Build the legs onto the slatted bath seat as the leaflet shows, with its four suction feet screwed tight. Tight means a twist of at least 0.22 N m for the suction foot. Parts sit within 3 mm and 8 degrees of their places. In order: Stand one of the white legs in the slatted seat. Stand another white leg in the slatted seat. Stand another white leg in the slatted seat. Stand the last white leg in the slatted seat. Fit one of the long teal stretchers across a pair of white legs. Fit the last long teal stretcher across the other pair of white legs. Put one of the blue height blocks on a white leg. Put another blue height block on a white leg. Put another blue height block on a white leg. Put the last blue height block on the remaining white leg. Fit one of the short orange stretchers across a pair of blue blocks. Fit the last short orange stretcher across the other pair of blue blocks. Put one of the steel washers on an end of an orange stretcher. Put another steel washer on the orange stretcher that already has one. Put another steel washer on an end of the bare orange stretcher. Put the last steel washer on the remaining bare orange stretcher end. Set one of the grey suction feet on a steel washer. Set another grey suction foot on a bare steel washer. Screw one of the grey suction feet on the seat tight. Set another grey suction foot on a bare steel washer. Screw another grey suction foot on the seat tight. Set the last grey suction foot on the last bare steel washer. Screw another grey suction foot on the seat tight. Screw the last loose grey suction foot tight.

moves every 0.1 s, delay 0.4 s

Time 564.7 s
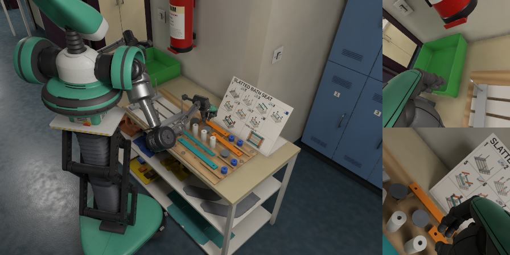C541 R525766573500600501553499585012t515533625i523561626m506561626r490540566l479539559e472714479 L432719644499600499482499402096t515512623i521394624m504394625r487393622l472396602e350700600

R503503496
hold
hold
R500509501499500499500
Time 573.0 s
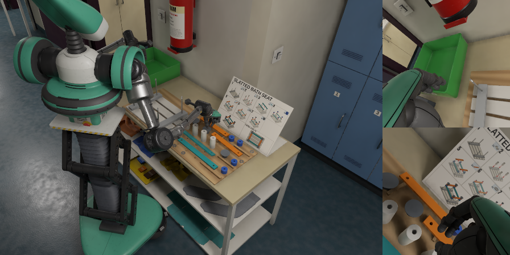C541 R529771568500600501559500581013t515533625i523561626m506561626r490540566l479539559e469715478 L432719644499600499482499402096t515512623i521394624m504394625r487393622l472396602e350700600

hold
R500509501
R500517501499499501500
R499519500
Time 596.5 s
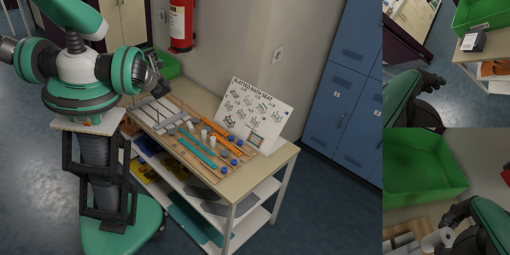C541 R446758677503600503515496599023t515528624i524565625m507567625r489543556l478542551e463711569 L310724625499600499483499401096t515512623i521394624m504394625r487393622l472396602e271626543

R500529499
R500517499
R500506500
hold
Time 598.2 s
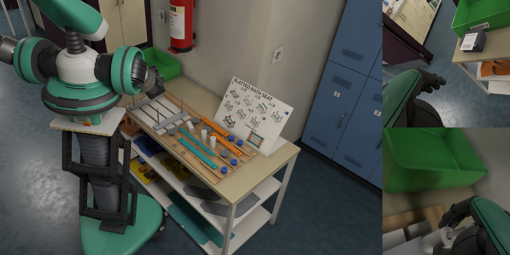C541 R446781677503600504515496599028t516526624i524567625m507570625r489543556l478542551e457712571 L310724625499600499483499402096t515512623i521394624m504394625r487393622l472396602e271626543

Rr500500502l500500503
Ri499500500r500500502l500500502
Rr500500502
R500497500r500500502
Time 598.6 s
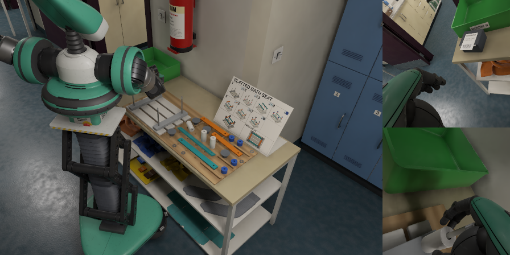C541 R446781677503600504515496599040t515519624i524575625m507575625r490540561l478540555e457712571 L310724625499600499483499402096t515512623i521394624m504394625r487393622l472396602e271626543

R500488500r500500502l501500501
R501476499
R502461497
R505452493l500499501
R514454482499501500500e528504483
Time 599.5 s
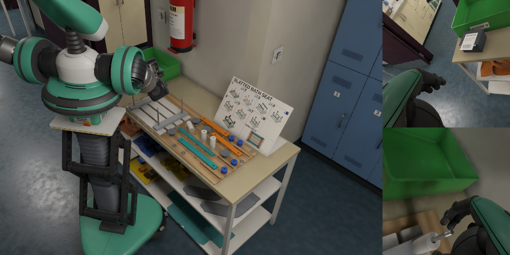C541 R448764675503600504515495599042t515518624i523575625m507575625r490540566l479539560e465714565 L310724625499600499483499402096t515512623i521394624m504394625r487393622l472396602e271626543

R536498454499505500500
R536499454498504501500
R536499453498504501500
R537498453499505500500
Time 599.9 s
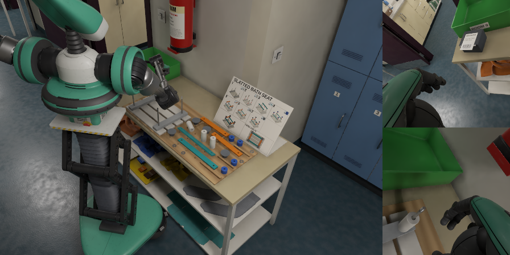C541 R458756662502600504520496598042t515518624i523575625m507575625r490540566l478539560e475717554 L310724625499600499483499402096t515512623i521394624m504394625r487393622l472396602e271626543

R537498454499505500500
R537499454499505501500
R537499454499505501500
R537499453499505500500
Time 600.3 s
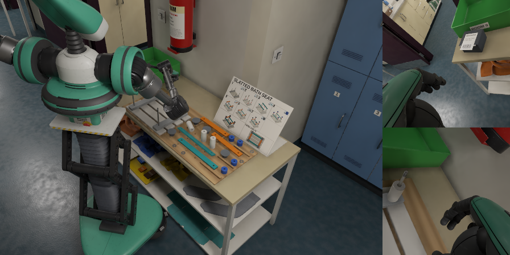C541 R474755640502600503527497596042t515518624i523575625m507575625r490540566l478539560e489717531 L310724625499600499483499402096t515512623i521394624m504394625r487393622l472396602e271626543

R536498454499505500500
R535498454499504500500
R536498454499504501500
R536498453498505500500
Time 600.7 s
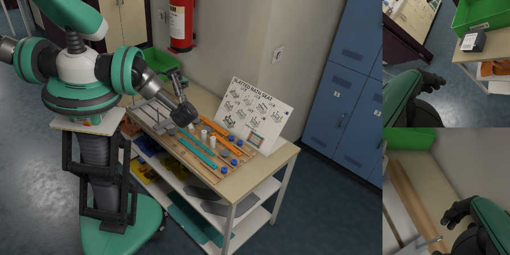C541 R488754621502600503533497594042t515518624i523575625m507575625r490540566l478539560e498709511 L311724625499600499483499402096t515512623i521394624m504394625r487393622l472396602e271626543

R536499453498505500500
R536500454499505500500
R536503455499505500500
R532516459499505500500e474504471
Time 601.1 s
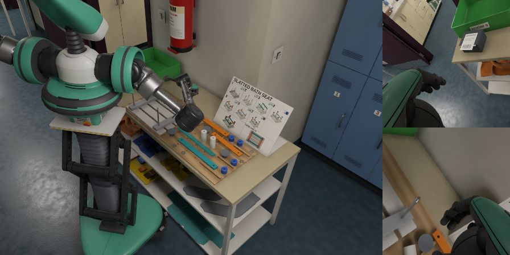C541 R502753602501600502539498592042t515518624i523575625m507575625r490540566l478539560e500699492 L310724625499600499483499402096t515512623i521394624m504394625r487393622l472396602e271626543

R527531465499504500500e475510481
R517545478e483513494
R508551490
R502546497
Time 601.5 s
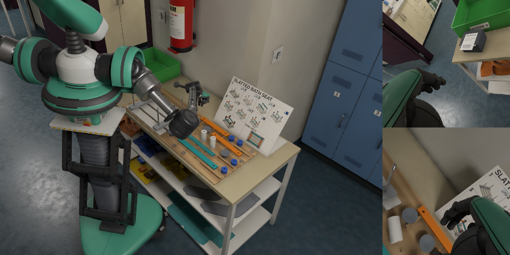C541 R516754584501600501545499589042t515518624i523575625m507575625r490540566l478539560e491696477 L310724625499600499483499401096t515512623i521394624m504394625r487393622l472396602e271626543

R500534500
R499518500
hold
hold
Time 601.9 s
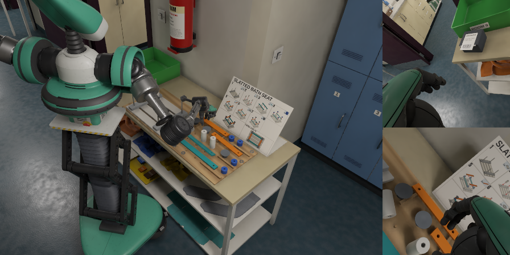C541 R522769576501600500547500588042t515518624i523575625m507575625r490540566l478539560e487700476 L310724625499600499483499402096t515512623i521394624m504394625r487393622l472396602e271626543

hold
R500510501500500501500
R499520502500499501500
R499523502
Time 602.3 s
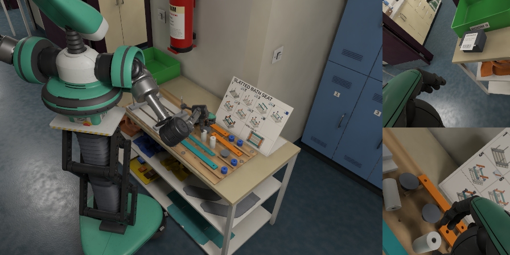C541 R522779576501600500547499588042t515518624i523575625m507575625r490540566l478539560e486704478 L311724625499600499483499402096t515512623i521394624m504394625r487393622l472396602e271626543

R499518500
R499510500
R499504499
hold
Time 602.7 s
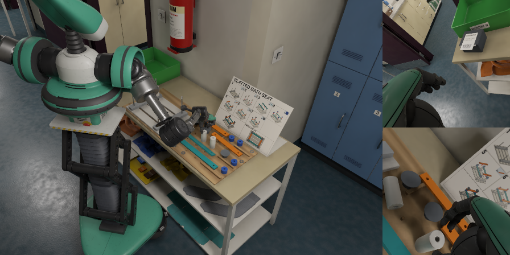C541 R522783576500600500547500588042t515518624i523575625m507575625r490540566l478539560e486705479 L310724625499600499483499402096t515512623i521394624m504394625r487393622l472396602e271626543

Rt500503500i500498500m500497500
Rt500508500i500493500m500491500
Rt500512500i500489500m500488500
Rt500511500i500489500m500489500
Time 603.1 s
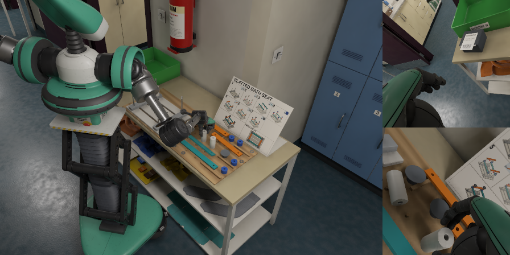C541 R522788576500600500547500588042t515518624i523575625m507575625r490540566l478539560e485707481 L310724625499600499483499402096t515512623i521394624m504394625r487393622l472396602e271626543

Rt500502500i500496500m499499499
R500500500t500503499i500501500m499498499
Rt501508497i500499499m499496498r500501498l501501498
Rt501512497i499496499m500494498r500500497
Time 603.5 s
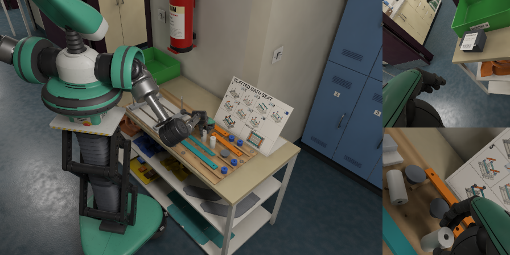C541 R522788576500600500547500588026t515526625i524567625m507567626r490540566l478539560e485707481 L310724625499600499483499402096t515512623i521394624m504394625r487393622l472396602e271626543

R500498500r500500497l501500497
R500491500i499494499m500493498r500500497l501500497
R500482500r500500497
R500476500r500500497l500500498
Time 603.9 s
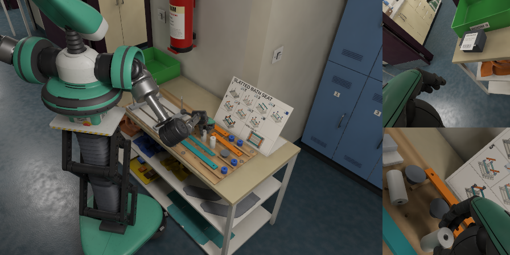C541 R522788576500600500547500588025t515527624i524567625m506566626r490540565l479539559e485707481 L310724625499600499483499402096t515512623i521394624m504394625r487393622l472396602e271626543

R500475501t500511497m500494498r500500497l500500498
R500484500
Rr500501497l500501498
hold
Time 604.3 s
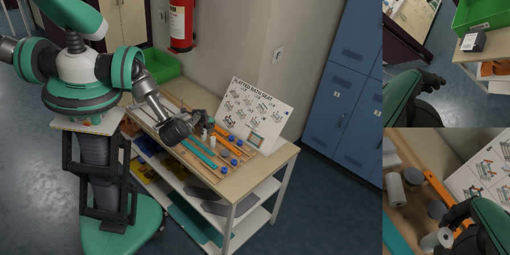C541 R522783576500600500547500588024t515527624i524566626m506565626r490540561l479540556e486705479 L311724625499600499483499402096t515512623i521394624m504394625r487393622l472396602e271626543

hold
R491496506r500501499l500501498
R481493513
R468489521
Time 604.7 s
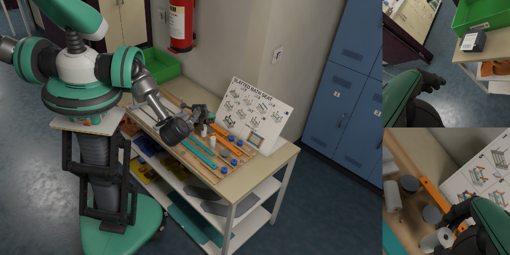C541 R522778576500600500547500588024t515527624i524566626m506565626r490541558l478540553e486703478 L310724625499600499483499402096t515512623i521394624m504394625r487393622l472396602e271626543

R459486526t501511498i499495498r499501499
R454484529
R454484530500500501500e493519517
R454484530e494519521
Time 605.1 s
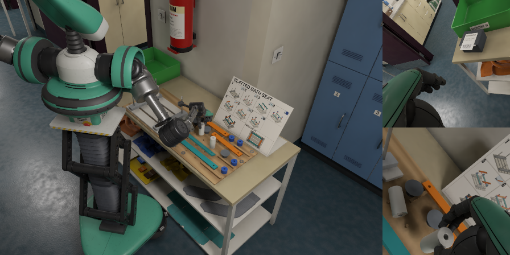C541 R515775581500600500547500588024t515527624i524566626m506565626r490542557l478541551e484706479 L311724625499600499483499402096t515512623i521394624m504394625r487393622l472396602e271626543

R454485529e492520524
R454484530e490521527
R454484530e489520530
R454484530e487520533
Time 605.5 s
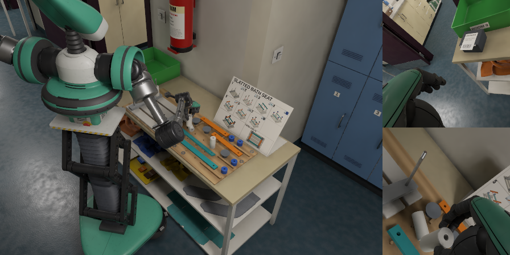C541 R499770591500600500547500588024t515527624i523566625m506565626r490542556l478541551e481713484 L310724625499600499483499401096t515512623i521394624m504394625r487393622l472396602e271626543

R453484529e485519535
R453484529
R454484529
R454484530501500500500
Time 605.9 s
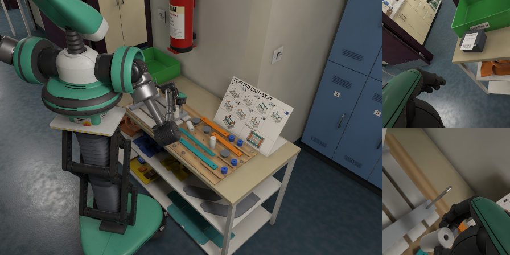C541 R480764603500600500547500588024t515527624i523566625m506565626r490542556l478541551e477721495 L311724625499600499483499402096t515512623i521394624m504394625r487393622l472396602e271626543

R454484529
R454484529
R454484529e477503542
R453484529501499501500e489497546
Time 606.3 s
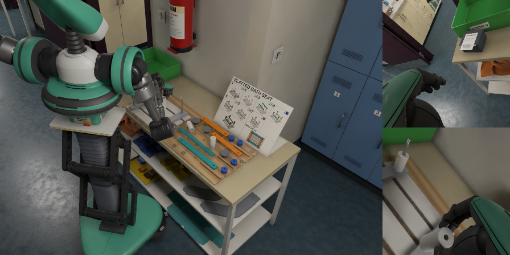C541 R459756617500600501547500588024t515527624i523566625m506565626r490542556l478541551e468730515 L311724625499600499483499402096t515512623i521394624m504394625r487393622l472396602e271626543

R454483529e499490550
R455484529e502485553
R455484529e499480554
R455486529e494477552
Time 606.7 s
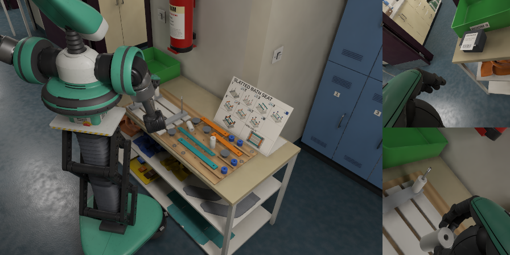C541 R440750629499600501547499588024t515527624i523566625m506565626r490542556l478541551e460731532 L310724625499600499483499401096t515512623i521394624m504394625r487393622l472396602e271626543

R458488527e483480543
R470500519e482490524
R483513510e487498507
R494513503
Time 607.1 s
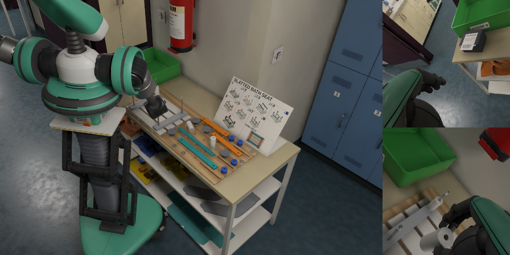C541 R424745640499600502547499588024t515527624i523566625m506565626r490542556l478541551e460726549 L311724625499600499483499402096t515512623i521394624m504394625r487393622l472396602e271626543

R499505500
hold
hold
R500502501498501499500
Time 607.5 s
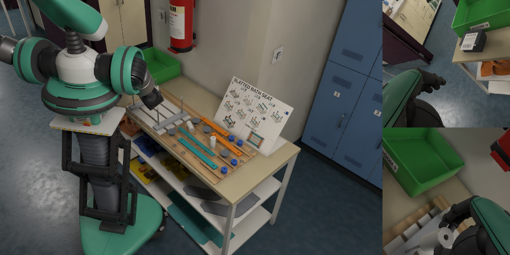C541 R413746647499600501547499588024t515527624i523566625m506565626r490542556l478541551e455721560 L310724625499600499483499401096t515512623i521394624m504394625r487393622l472396602e271626543

R500505502497501498500
R500508501497501498500
R500512500
R500523500
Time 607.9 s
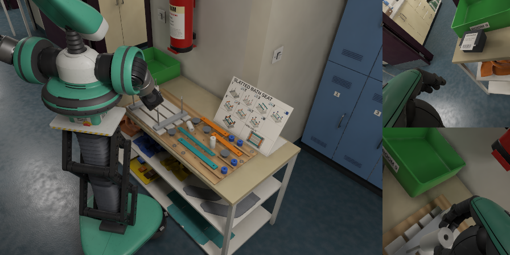C541 R413747647499600502547499588024t515527624i523566625m506565626r490542556l478541551e454721560 L311724625499600499483499402096t515512623i521394624m504394625r487393622l472396602e271626543

R500535500
R500543499
R500545500
R500545499
